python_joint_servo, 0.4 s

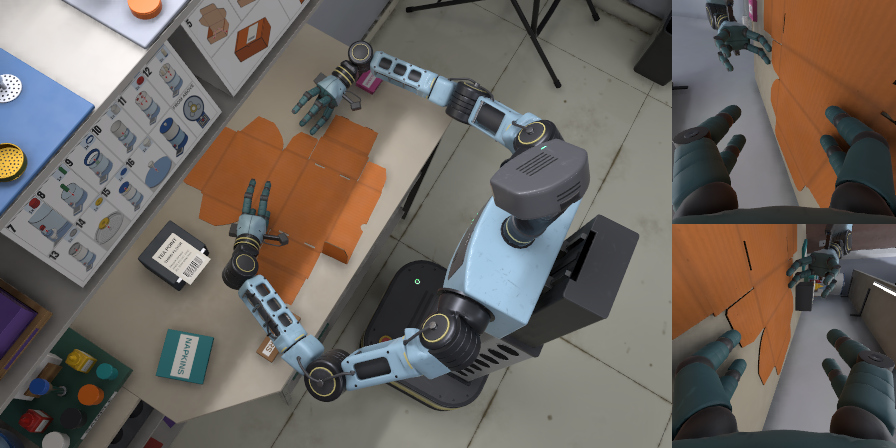R joints 44 30 -30 53 116 -74 -88, 612 -157 60, 22 94 -26, 6 25 97, 89, tips 19 -53 131, 19 53 131, -19 53 131, -19 -53 131. L joints 42 37 -43 77 111 -51 -68, 598 93 60, 32 -87 -38, -13 35 -93, 88, tips 19 51 132, 19 -53 131, -19 -53 131, -19 51 132. Torso joints 678. Base. Camera 225 529 1491, 12 -31 -94, -88 -48 5
right.servo_j([0.767, 0.520, -0.516, 0.933, 2.021, -1.290, -1.530])
right.gripper.move(0.089)
right.move_thumb(0.019, -0.053, 0.131)
right.move_index(0.019, 0.053, 0.131)
right.move_middle(-0.019, 0.053, 0.131)
right.move_ring(-0.019, -0.053, 0.131)
left.servo_j([0.733, 0.650, -0.759, 1.347, 1.936, -0.895, -1.180])
left.gripper.move(0.088)
left.move_thumb(0.019, 0.051, 0.132)
left.move_index(0.019, -0.053, 0.131)
left.move_middle(-0.019, -0.053, 0.131)
left.move_ring(-0.019, 0.051, 0.132)
torso.move(0.678)
base.move(0.000, 0.000, 0.000)

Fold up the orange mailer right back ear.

right.servo_j([0.764, 0.522, -0.520, 0.995, 2.005, -1.259, -1.476])
right.gripper.move(0.090)
right.move_thumb(0.018, -0.053, 0.131)
left.servo_j([0.725, 0.642, -0.757, 1.335, 1.941, -0.895, -1.197])
left.gripper.move(0.098)
left.move_thumb(0.018, 0.061, 0.130)
left.move_ring(-0.019, 0.061, 0.130)
